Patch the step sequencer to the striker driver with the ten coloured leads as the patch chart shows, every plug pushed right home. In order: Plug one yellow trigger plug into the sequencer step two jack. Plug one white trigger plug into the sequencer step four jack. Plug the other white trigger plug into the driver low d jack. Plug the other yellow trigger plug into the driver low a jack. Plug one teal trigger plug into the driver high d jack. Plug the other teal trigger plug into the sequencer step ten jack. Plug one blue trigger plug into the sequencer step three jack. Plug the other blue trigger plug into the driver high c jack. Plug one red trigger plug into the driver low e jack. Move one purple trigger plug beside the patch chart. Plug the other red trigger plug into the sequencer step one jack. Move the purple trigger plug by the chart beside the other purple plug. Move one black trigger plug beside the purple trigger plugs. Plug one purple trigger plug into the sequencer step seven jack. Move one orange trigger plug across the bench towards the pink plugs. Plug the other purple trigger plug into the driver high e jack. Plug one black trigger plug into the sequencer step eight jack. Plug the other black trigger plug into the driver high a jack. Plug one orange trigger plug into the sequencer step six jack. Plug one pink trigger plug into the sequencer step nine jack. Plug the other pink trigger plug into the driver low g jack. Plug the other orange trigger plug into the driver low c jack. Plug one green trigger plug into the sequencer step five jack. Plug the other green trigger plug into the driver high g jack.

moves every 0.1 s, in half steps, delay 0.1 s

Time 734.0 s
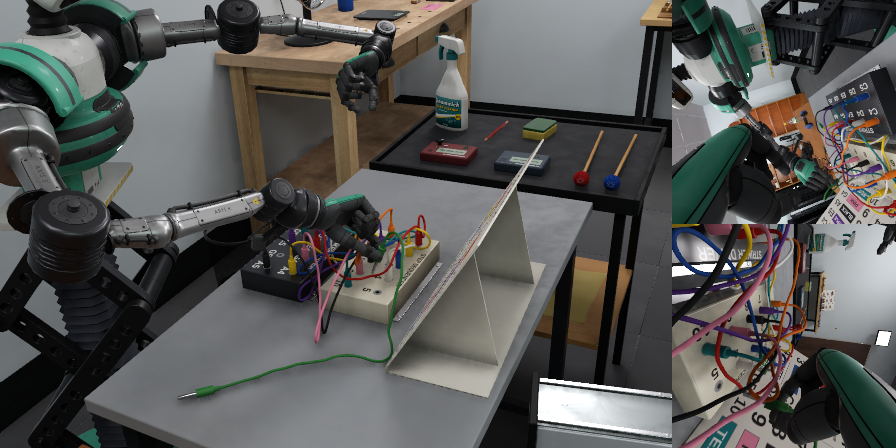C528 R508653525574563476532498595002t515534625i516558625m506545563r490543556l478542551e406604457 L507619618524543413596501527008t515470624i515437625m506457574r490460566l478461559e440580655

R493508490505500482500
R492512488506502477500
R492518488505502475500
R494524492503502483500
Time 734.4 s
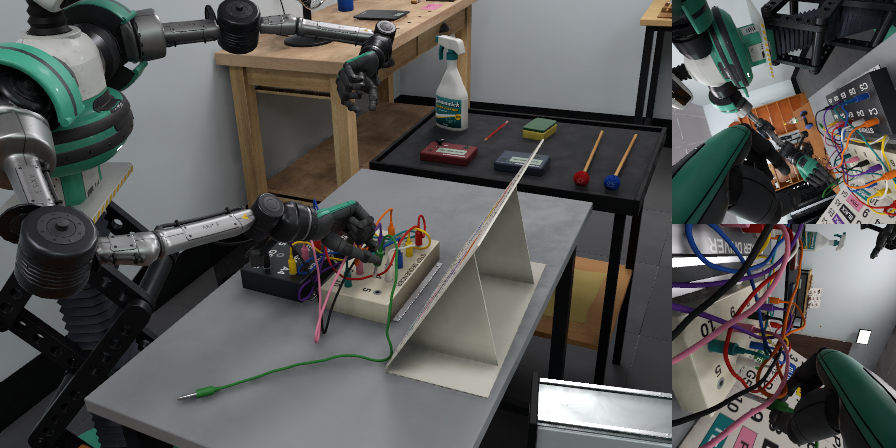C528 R507655523582553478532490594002t515534625i516558625m506545563r490543556l478542551e399611457 L507619618524543413596501527008t515470624i515437625m506457574r490460566l478461559e440580655

R498528494
R502526499501500497500
R500522500
R500512500499500498500
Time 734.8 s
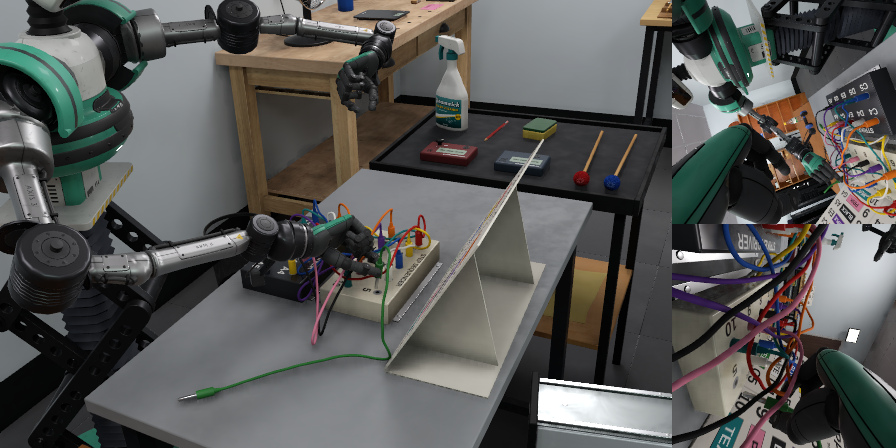C528 R507660522584550478532488594002t515534625i516558625m506545563r490543556l478542551e396616458 L507619618524543413596501527008t515470624i515437625m506457574r490460566l478461559e440580655

hold
R500500500
hold
hold
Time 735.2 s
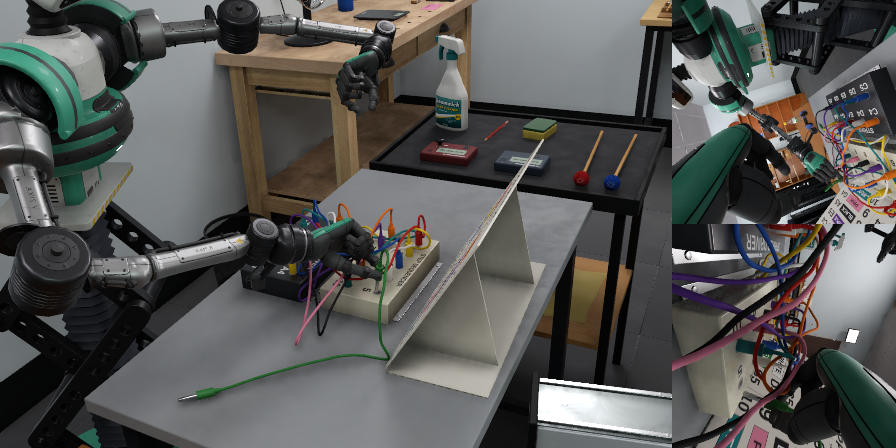C528 R507661522584550478532489594002t515534625i516558625m506545563r490543556l478542551e396617459 L507619618524543413596501527008t515470624i515437625m506457574r490460566l478461559e440580655

R498504501
R499506503
R500506507
R502502511
R502502513
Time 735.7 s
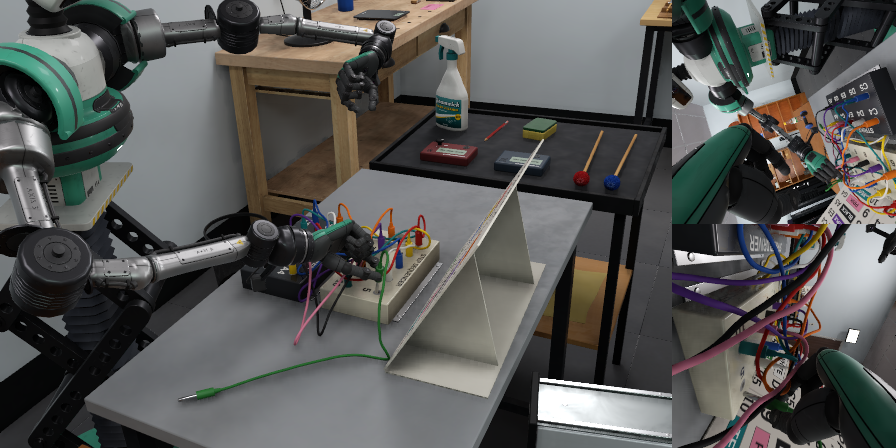C528 R507662523584550478532489594002t515534625i516558625m506545563r490543556l478542551e396618460 L507619618524543413596501527008t515470624i515437625m506457574r490460566l478461559e440580655

R502500511
R502498506
hold
hold
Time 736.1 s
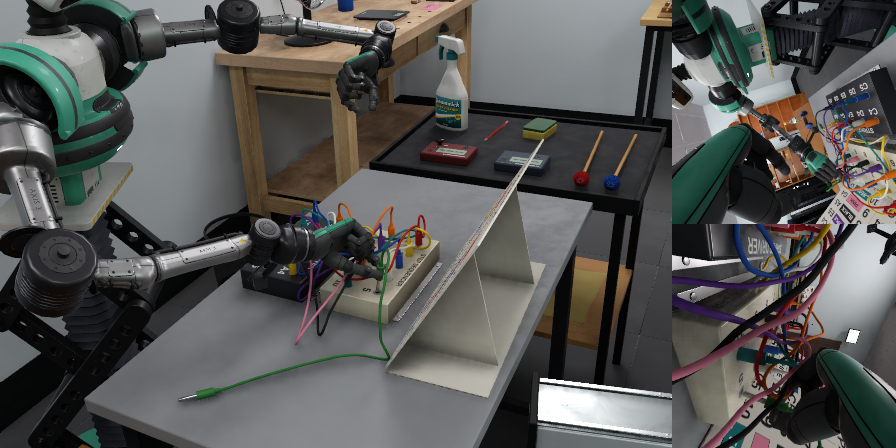C528 R507663525584550477532489594002t515534625i516558625m506545563r490543556l478542551e397619461 L507619618524543413596501527008t515470624i515437625m506457574r490460566l478461559e440580655

R499500503
hold
R499502503
R499506503
R499508503
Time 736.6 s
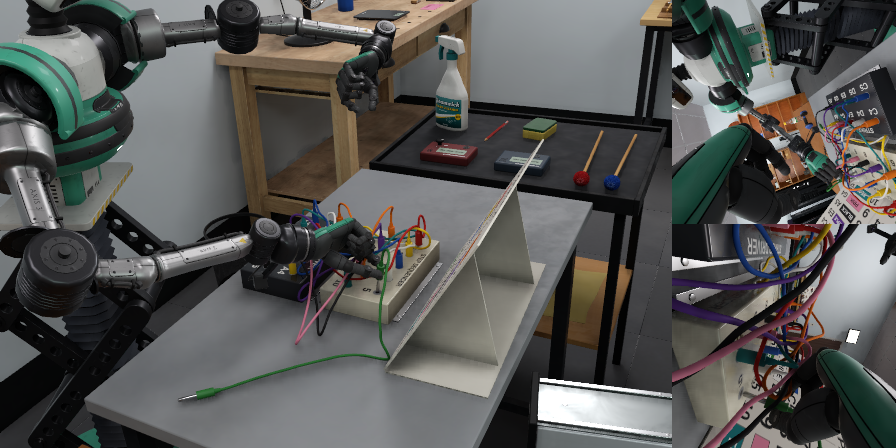C528 R508663525584550478532489594002t515534625i516558625m506545563r490543556l478542551e397619461 L507619618524543413596501527008t515470624i515437625m506457574r490460566l478461559e440580655

R498508501
hold
hold
hold
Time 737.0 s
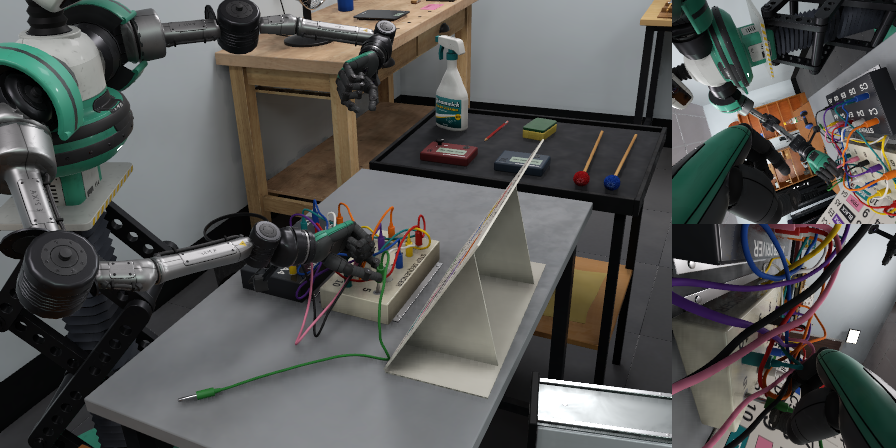C528 R507664525584550478532489594002t515534625i516558625m506545563r490543556l478542551e397620462 L507619618524543413596501527008t515470624i515437625m506457574r490460566l478461559e440580655

hold
R497502502
R495504503
R492504506
R490504507
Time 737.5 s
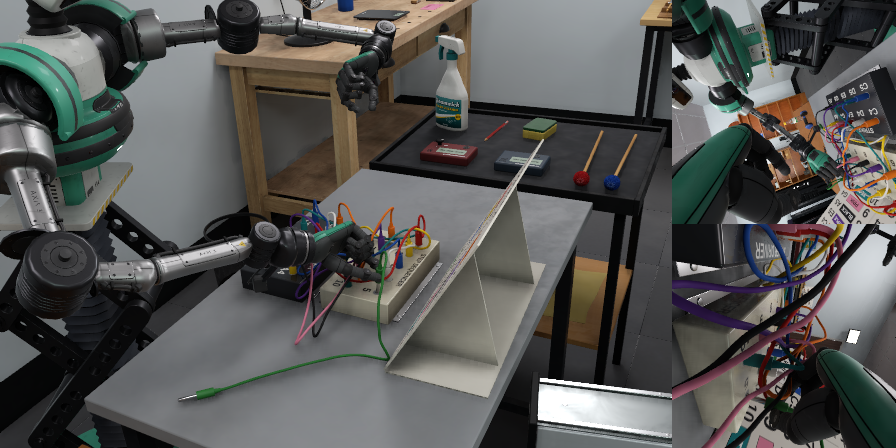C528 R507665526584550478532489594002t515534625i516558625m506545563r490543556l478542551e396620462 L507619618524543413596501527008t515470624i515437625m506457574r490460566l478461559e440580655

R492506506
R495510503
R497512502
R498512501
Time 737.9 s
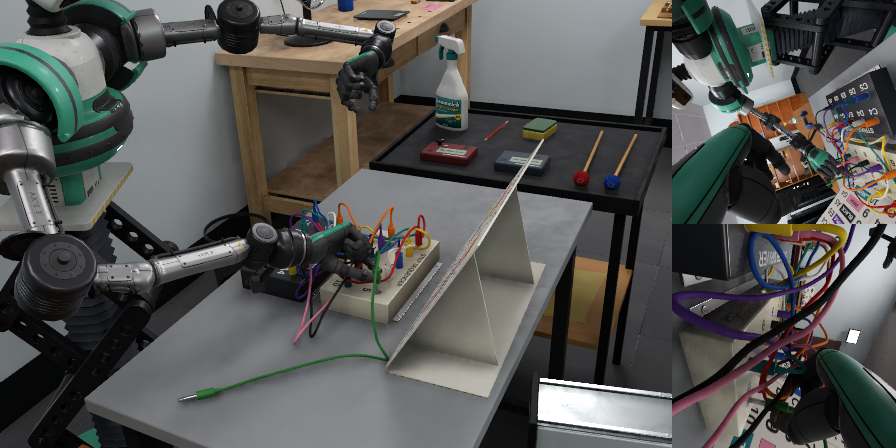C528 R506666526584550478532489594002t514534625i516558625m506545563r490543556l478542551e395622462 L507619618524543413596501527008t515470624i515437625m506457574r490460566l478461559e440580655

R497512499
hold
hold
hold
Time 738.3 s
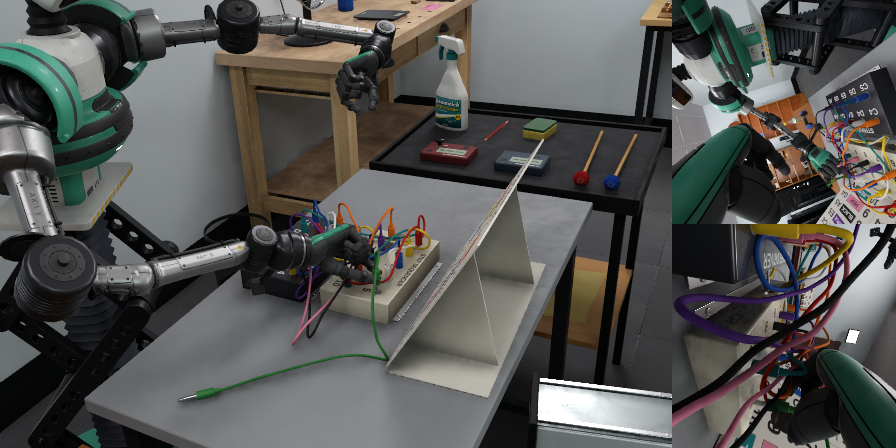C528 R506666527584549478532488594002t513535625i516558625m506545563r490543556l478542551e395622463 L507619618524543413596501527008t515470624i515437625m506457574r490460566l478461559e440580655

R497504499
R497500499
R500498500
R503498498
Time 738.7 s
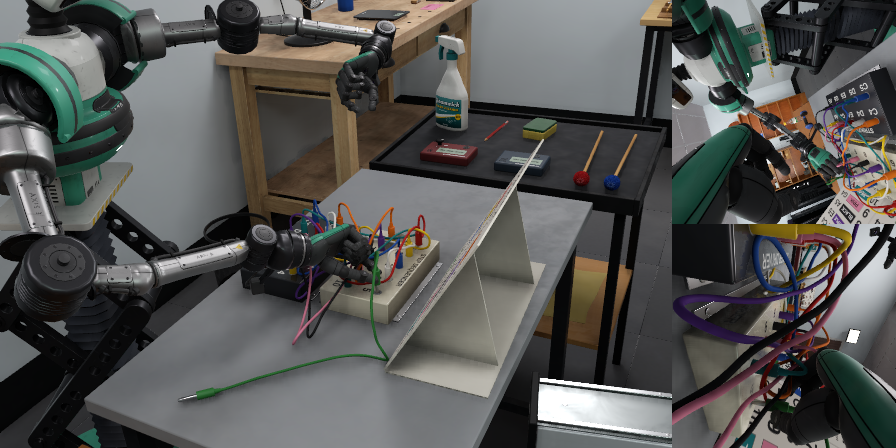C528 R506666527584550478532488594002t513535625i516558625m506545563r490543556l478542551e395622462 L507620618524543413596501527008t515470624i515437625m506457574r490460566l478461559e440580655

R503502498
R500508500
R498512501498500501500
R500512500
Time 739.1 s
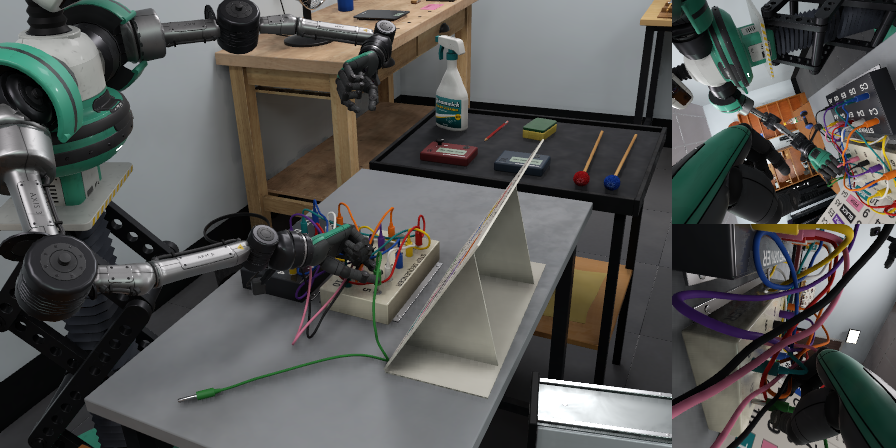C528 R506666526584550478532488594002t513535625i516558625m506545563r490543556l478542551e395622462 L507619618524543413596501527008t515470624i515437625m506457574r490460566l478461559e440580655

R500512500
hold
hold
hold
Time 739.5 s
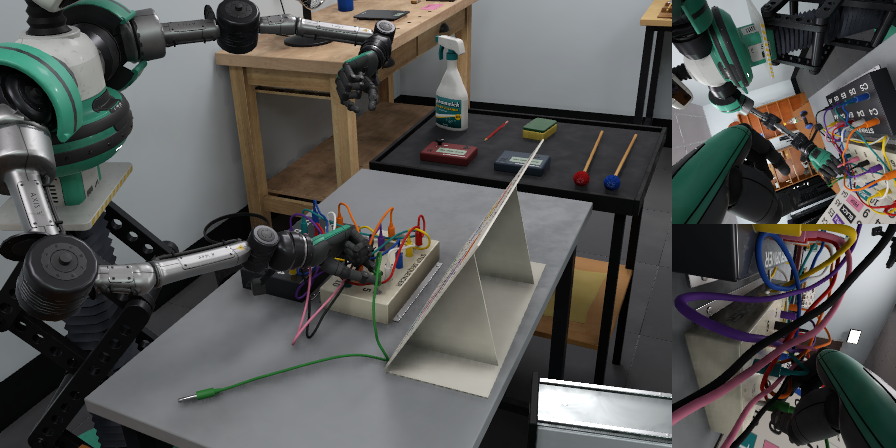C528 R506667527584550477532489594002t513535625i516558625m506545563r490543556l478542551e396622463 L507619618524543413596501527008t515470624i515437625m506457574r490460566l478461559e440580655

R499504498
R497502499
R496500501
R494500502
